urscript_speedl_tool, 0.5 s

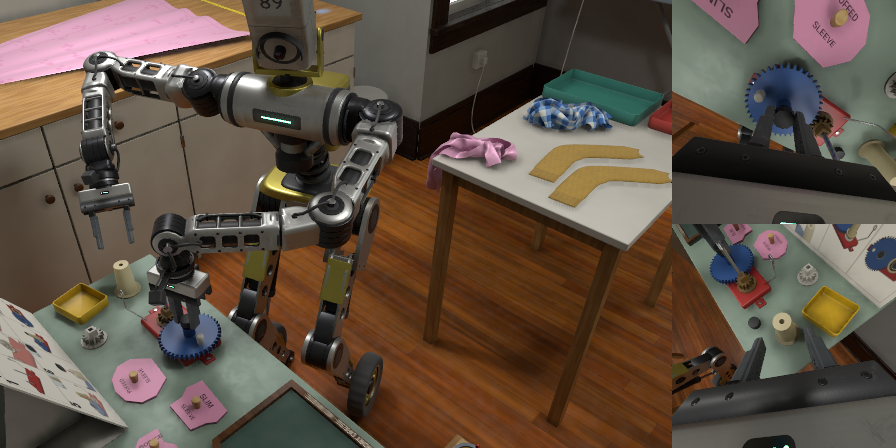R -490 821 1061, 23 74 -63, -94 0 -34, 54. L -296 856 854, 0 100 0, -91 0 41, 27. Base. Camera 931, 0 59 81, 100 0 0

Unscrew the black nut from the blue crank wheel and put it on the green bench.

speedl(in_tool([0.000, 0.000, 0.000, 0.00, 0.00, 0.00]), a=5) # right
rq_move(129) # right
speedl(in_tool([0.000, 0.000, 0.000, 0.00, 0.00, -2.08]), a=5) # left
rq_move(255) # left
set_base([0.000, 0.000, 0.000])
